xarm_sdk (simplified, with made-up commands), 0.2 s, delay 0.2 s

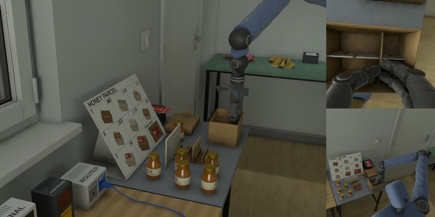R 678 -222 75, 1 -7 -100, 10 -99 7, 0, tips 0 -12 176, 15 9 178, -15 9 177. Base. Camera 349 1289 661, 38 -86 -33, -91 -41 2
arm.set_servo_cartesian([677.9, -222.3, 74.9, 175.8, -0.4, 5.8])
arm.set_gripper_position(0)
arm.move_thumb(0.0, -12.0, 175.6)
arm.move_index(15.2, 8.9, 177.5)
arm.move_middle(-15.2, 8.9, 177.4)
base.move(0.0, 0.0, 0.0)

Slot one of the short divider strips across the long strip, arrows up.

arm.set_servo_cartesian([678.3, -222.1, 75.0, 175.8, -0.5, 5.8])
arm.set_gripper_position(17)
arm.move_thumb(0.0, -14.2, 175.6)
arm.move_index(15.2, 11.0, 177.6)
arm.move_middle(-15.2, 11.2, 177.5)
